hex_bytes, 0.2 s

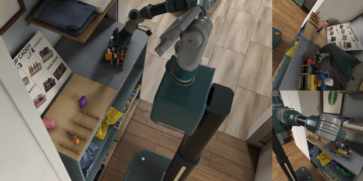R -9 1198 1018, -12 99 8, -62 -2 -79, 7, tips 16 35 124, 24 56 125, 7 58 125, -10 43 56, -22 42 51. Base. Camera 1321, 5 84 54, 100 -6 0

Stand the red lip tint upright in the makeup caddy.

800801837800800800FFF800800800800800800800800800800800800800800800800800800
